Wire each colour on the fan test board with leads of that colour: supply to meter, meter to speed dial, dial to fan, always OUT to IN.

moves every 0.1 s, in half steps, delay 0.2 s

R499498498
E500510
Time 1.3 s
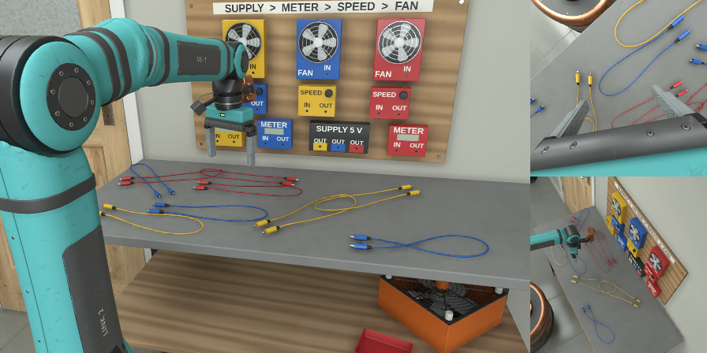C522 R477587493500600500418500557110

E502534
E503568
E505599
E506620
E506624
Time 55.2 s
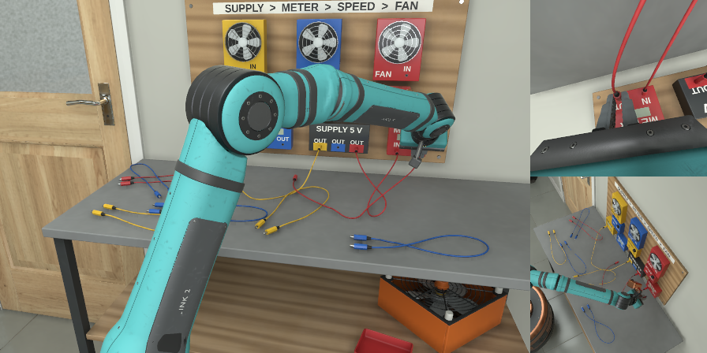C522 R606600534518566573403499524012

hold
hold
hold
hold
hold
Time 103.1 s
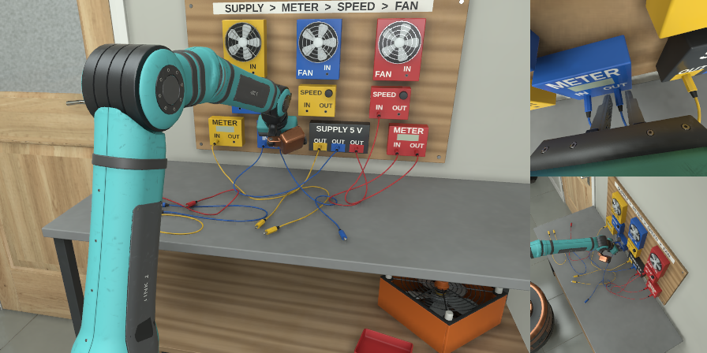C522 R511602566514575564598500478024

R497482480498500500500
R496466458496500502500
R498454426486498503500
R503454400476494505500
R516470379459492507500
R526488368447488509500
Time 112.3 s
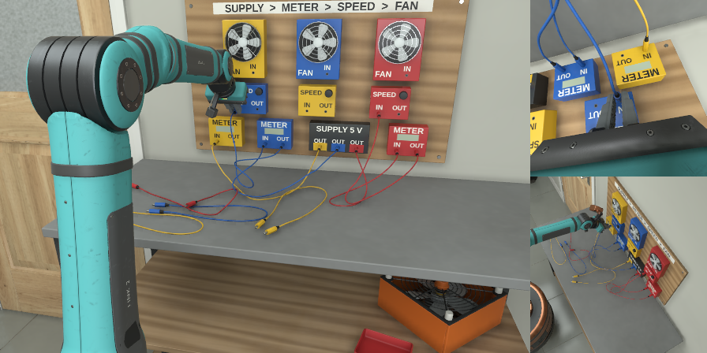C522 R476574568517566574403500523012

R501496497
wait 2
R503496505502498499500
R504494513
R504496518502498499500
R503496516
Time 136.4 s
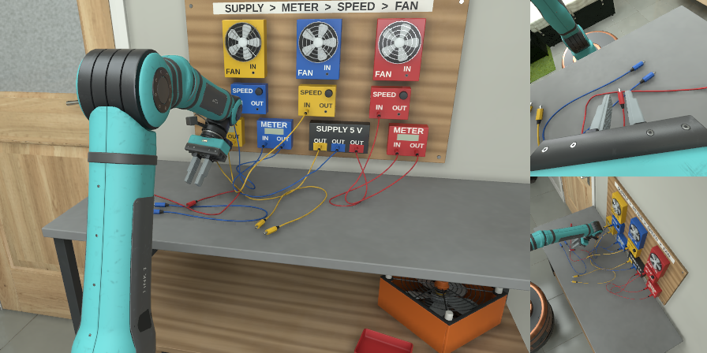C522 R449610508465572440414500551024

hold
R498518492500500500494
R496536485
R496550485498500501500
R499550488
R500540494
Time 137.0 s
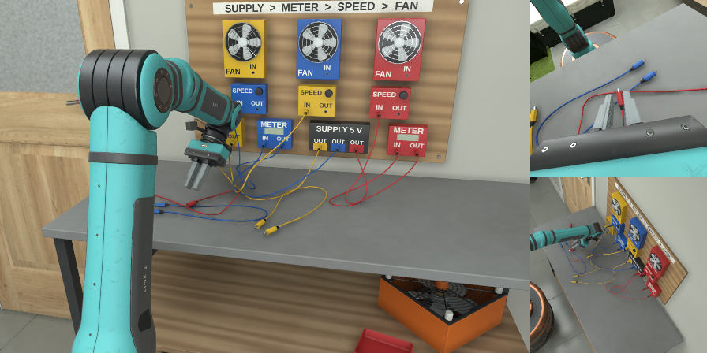C522 R448613507464571439414500551018

R501528496
R499512498
R499504498
hold
R501498498502500499482
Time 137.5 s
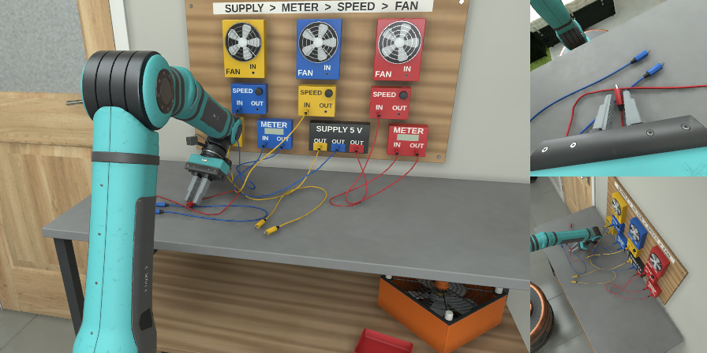C522 R448622506464570439414500551018

hold
hold
hold
R499498498
hold
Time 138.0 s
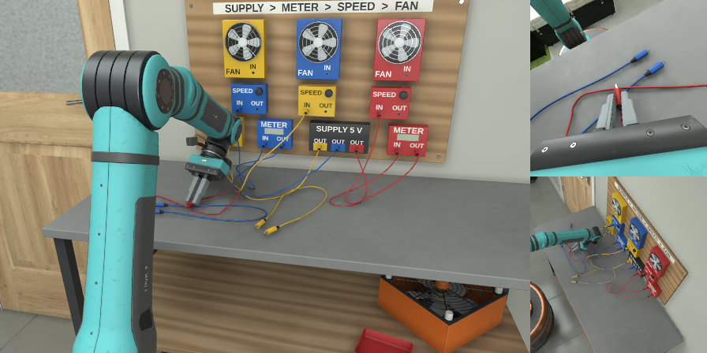C522 R448622506464571439414500551011

hold
hold
hold
R504470493501504502500
R513442486501510502500
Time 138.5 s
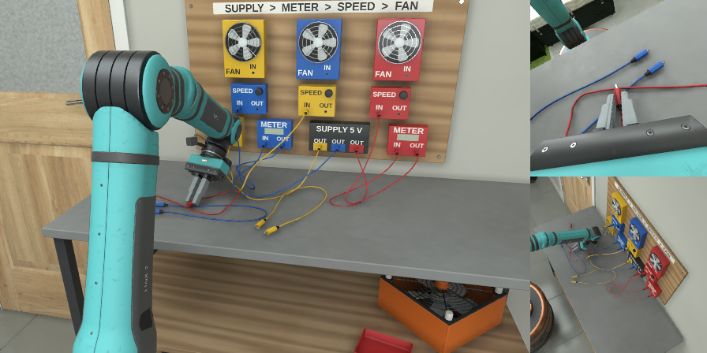C522 R448622506464571439414500551011

R523416464502522499500
R533408444501532497500
R538412423502542499500
R544420414502546499500
R551430410502548499500
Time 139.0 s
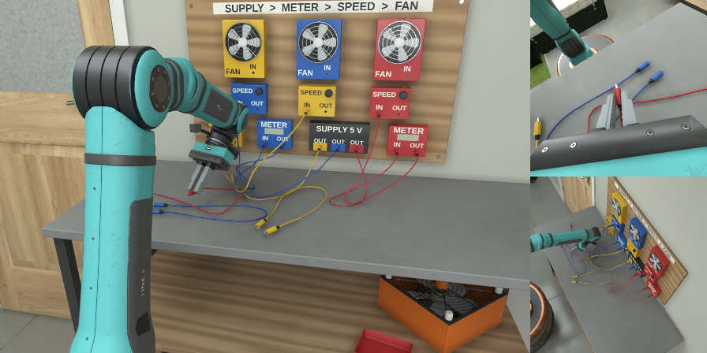C522 R451610501457571444420500560011

R556436412502550496500
R563442413502550496500
R568448416502550496500
R578452419500550497500
R584456422500552497500
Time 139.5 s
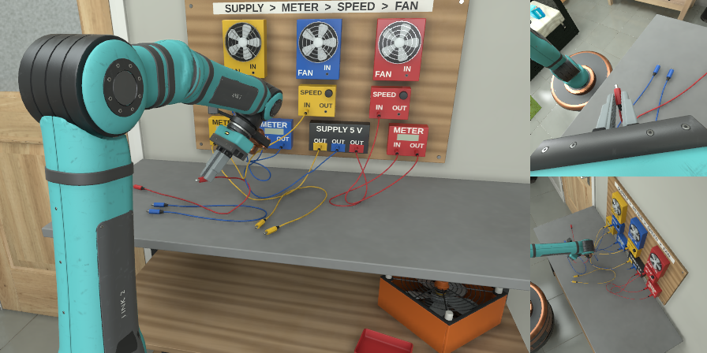C522 R463594482441573466449499586011

R592460426500554497500
R600462429499556497500
R611464436499560497500
R619468444500564496500
R622470454499566496500
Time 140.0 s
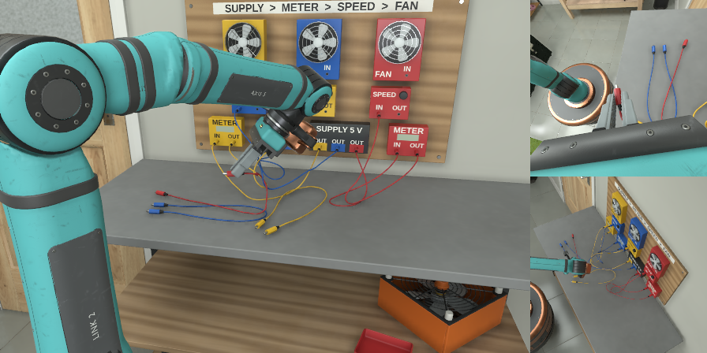C522 R483585465433574494490499599011

R623474465497568495500
R621476482496570496500
R618478500498570496500
R615480524497570496500
R616482545497570497500
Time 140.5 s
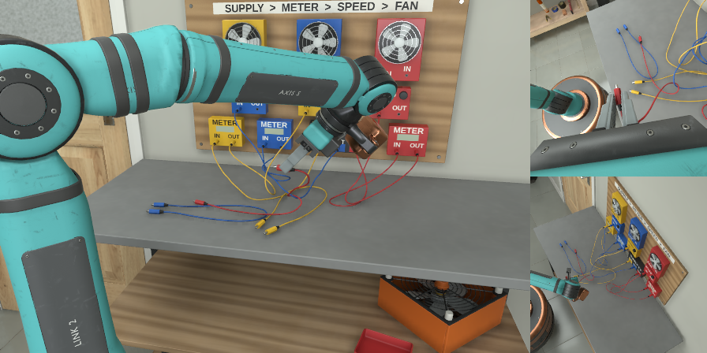C522 R511578455440575527542500591011

R618486570497570497500
R618488590498568496500
R615490606498562497500
R609490615500556497500
R603492621500552497500
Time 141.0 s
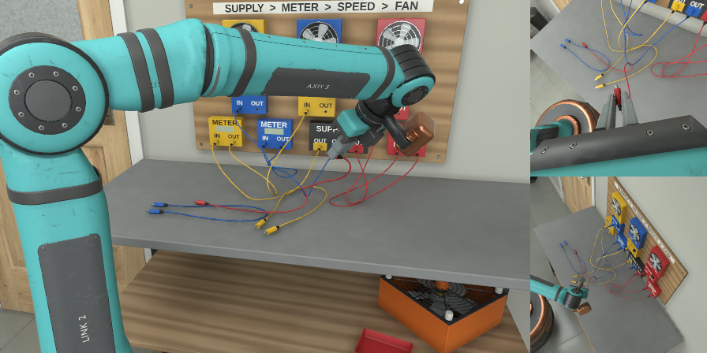C522 R537574465464577552583501556011

R600494623500548497500
R596494626498544499500
R593496628498542499500
R590498629499538497500
R586498629501536498500
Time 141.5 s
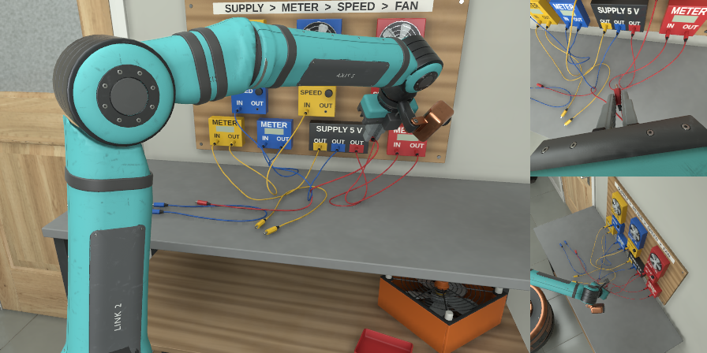C522 R562573491488579561598501519011

R585498631501534498500
R580500630501532498500
R572504626501528498500
R563506619500524498500
R547506601500516498500
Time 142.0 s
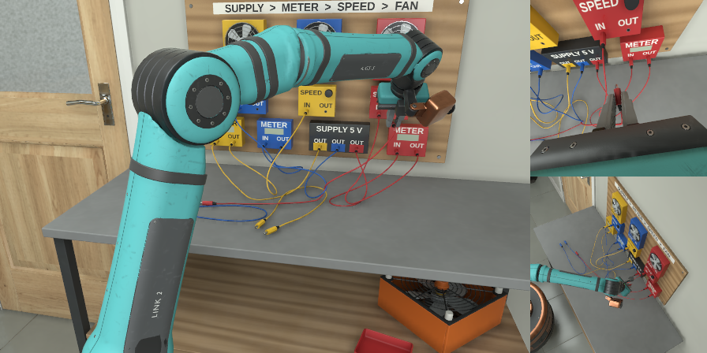C522 R582573520505580560600501490011

R531506578500510498500
R514502546
hold
hold
hold
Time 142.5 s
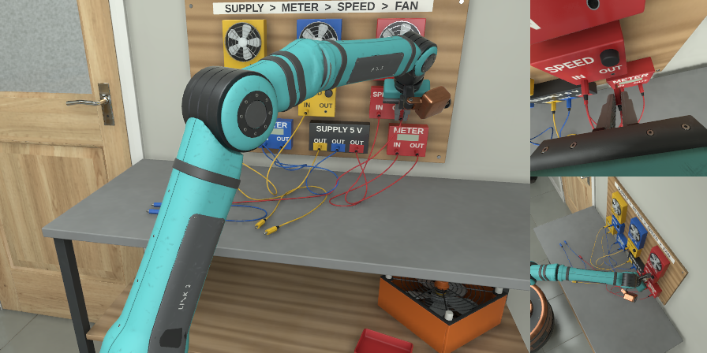C522 R593575541513580559598500478011

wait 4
R496498500
hold
hold
R498496500
hold
hold
R498496504
R497494510
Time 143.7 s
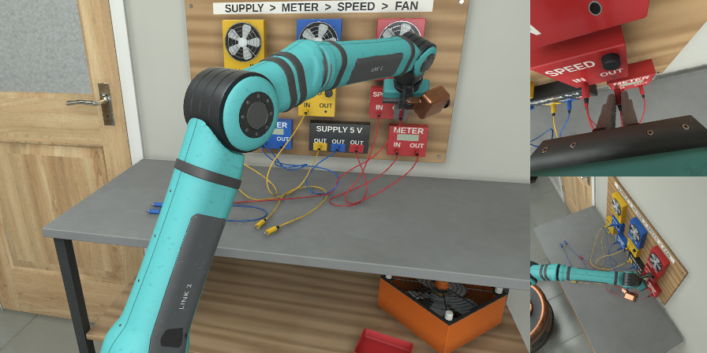C522 R593575541513580559598500478011

R497494512
R499494512
R499496512
R501496514
R501498516
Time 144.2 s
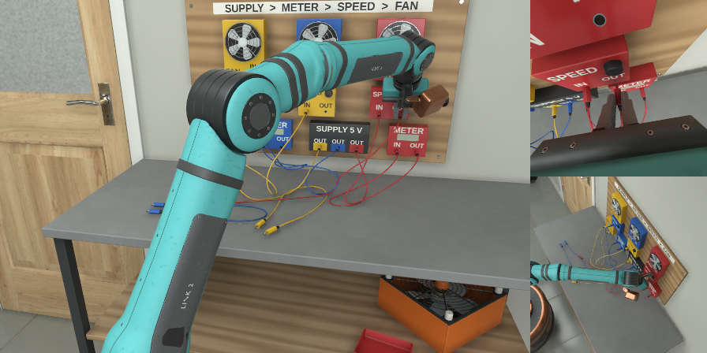C522 R593574544513580559598500478011

R501496518
R503496520
R502498522
R503498518
hold
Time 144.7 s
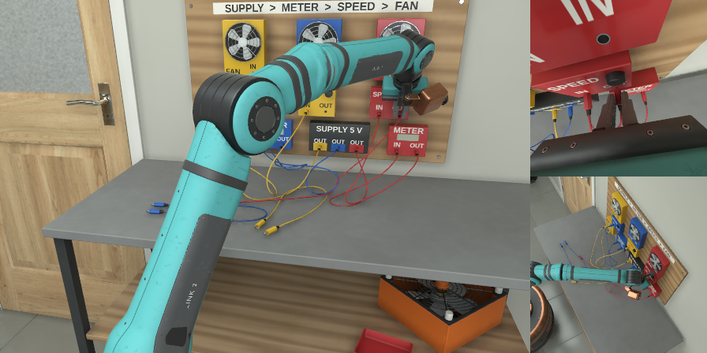C522 R593574547513580558598500478011

hold
hold
R500496504
R498496496
R496496496
R496496496
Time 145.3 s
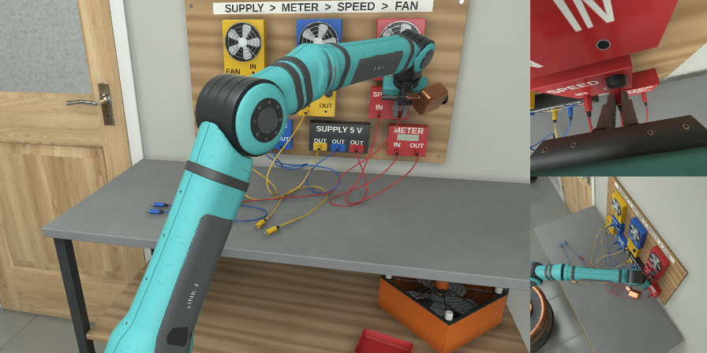C522 R594574547513580558598500478011

hold
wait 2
R496496498500500500510
R496496498500500500504
hold
hold
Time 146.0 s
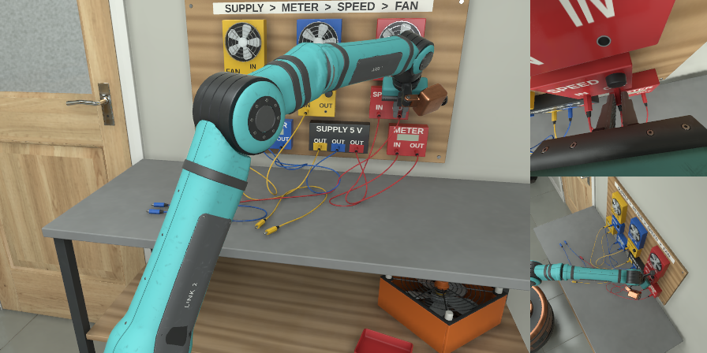C522 R593574547513579559598500478019

R498494496
R493472479
R487448461500496500500
R470434440496482502500
R455440428490466501500
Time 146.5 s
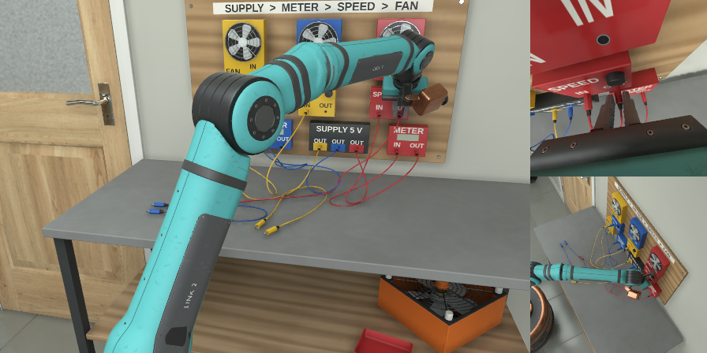C522 R593573546513580559598500478015

R444464427484448500500
R434484435480434498509
R431500442478428498500
R433508447476426495500
R435514449477426492500
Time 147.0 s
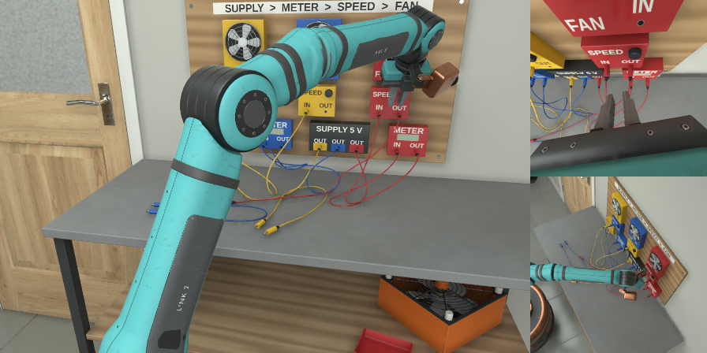C522 R584563531497584554600499506016

R435516453477424490500
R435516455480426489500
R436516458482426486500
R438518460484426483500
R442518463485426482500
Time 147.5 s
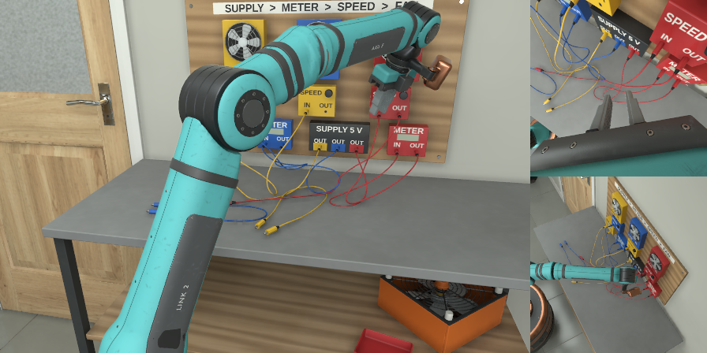C522 R569566520478593530580499561024

R443520468486426480500
R444518468490428480500
R444520473494428478500
R445518475496428477500
R444520480498428477500
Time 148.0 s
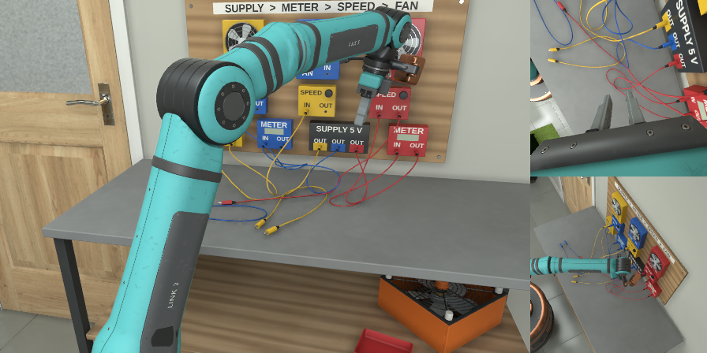C522 R556571512481598507533499595024

R445520482501428477500
R446522487504428478500
R447522488508426478500
R445520492510426479500
R445520494512428479500
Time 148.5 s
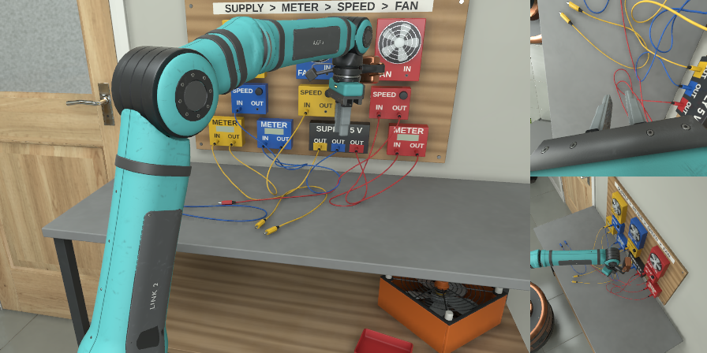C522 R544576508497600500476499597024

R445522497515428481500
R443522500516428484500
R440522500517428485500
R440522502520428488500
R438522502520428490500
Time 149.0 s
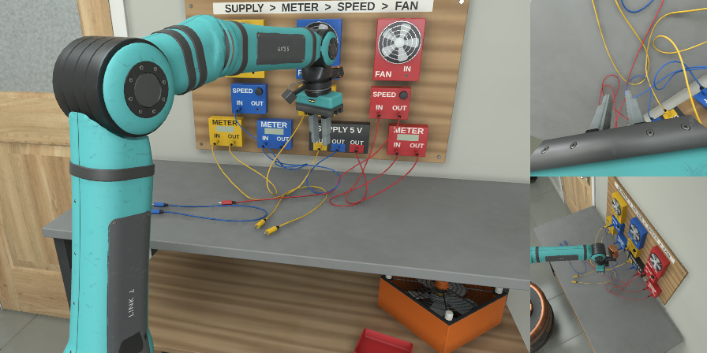C522 R532582507510599512426499567024

R438522502523428492500
R437522504522428495500
R435522505524426498500
R434522506524426502500
R431522504523426503500
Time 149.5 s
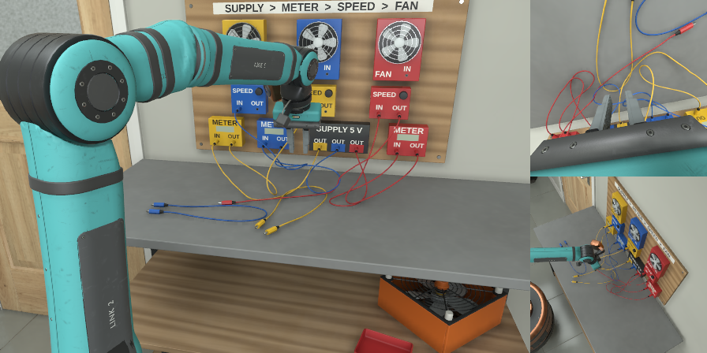C522 R518588508505594533401500516024

R431522504522428507500
R431522504522428510500
R430524503521426512500
R430524502519426513500
R429524500517426516500
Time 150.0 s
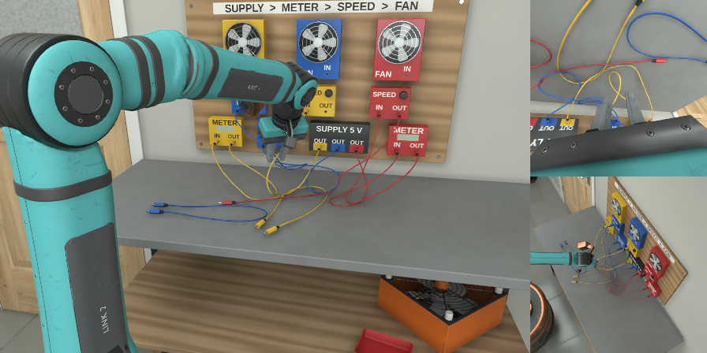C522 R503593510480587546409500460024

R429524499515426518500
R428526496513426520500
R430528497510426521500
R433530495507430522500
R441534494505434520500
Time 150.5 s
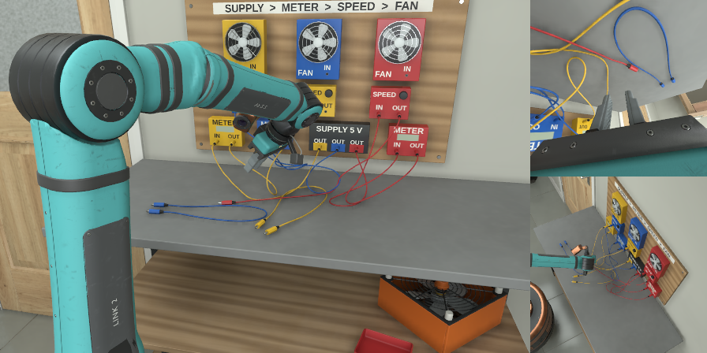C522 R487600510446577535446501416024

R454540493503446518500
R467540493501460513500
R481528496
R490512497499490503500
hold
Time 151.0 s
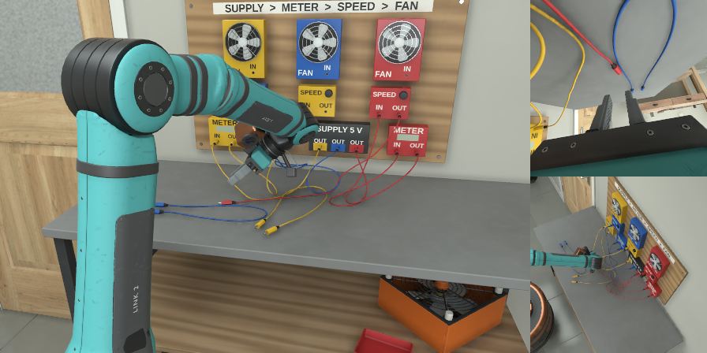C522 R474608509426566509489501401024

hold
hold
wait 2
R501498497
hold
R501498497
